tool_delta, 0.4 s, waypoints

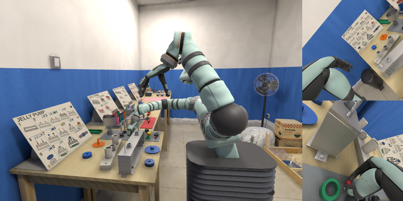R -142 454 1051, 0 100 1, -62 0 -78, 3, tips 13 29 104, 13 51 104, 5 37 59. L 12 85 594, 0 100 0, 99 0 -15, 81, tips 13 10 103, 18 -89 104, 3 -90 105. Base. Camera 467, 0 18 98, 100 2 0

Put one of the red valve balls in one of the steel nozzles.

R500500498500500500497t500503499i500497499m500500497 L500500500 B500500500
